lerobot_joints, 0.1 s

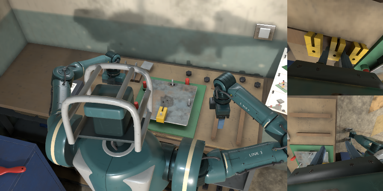R joints 95 67 -83 123 -81 99 133, 365 -266 222, 0 0 -100, -97 -25 0, 64. L joints 88 32 -113 59 -72 83 24, 531 274 42, -26 1 -97, 0 -100 -1, 36. Torso joints 489. Base. Camera -429 -300 1280, 60 26 -76, 30 -95 -9
{"right_j1.pos": 95.3, "right_j2.pos": 66.6, "right_j3.pos": -82.6, "right_j4.pos": 123.2, "right_j5.pos": -81.1, "right_j6.pos": 99.0, "right_j7.pos": 132.8, "right_grip.pos": 59, "left_j1.pos": 88.4, "left_j2.pos": 31.8, "left_j3.pos": -113.3, "left_j4.pos": 59.3, "left_j5.pos": -72.1, "left_j6.pos": 82.5, "left_j7.pos": 24.0, "left_grip.pos": 33, "t1.pos": 489.2, "forward.pos": 0.0, "left.pos": 0.0, "turn_left.pos": 0.0}

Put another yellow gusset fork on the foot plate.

{"right_j1.pos": 95.3, "right_j2.pos": 66.7, "right_j3.pos": -82.6, "right_j4.pos": 123.3, "right_j5.pos": -81.1, "right_j6.pos": 99.0, "right_j7.pos": 132.8, "right_grip.pos": 59, "left_j1.pos": 89.3, "left_j2.pos": 32.2, "left_j3.pos": -113.2, "left_j4.pos": 60.2, "left_j5.pos": -72.1, "left_j6.pos": 83.2, "left_j7.pos": 24.5, "left_grip.pos": 0, "t1.pos": 489.3, "forward.pos": 0.0, "left.pos": 0.0, "turn_left.pos": 0.0}
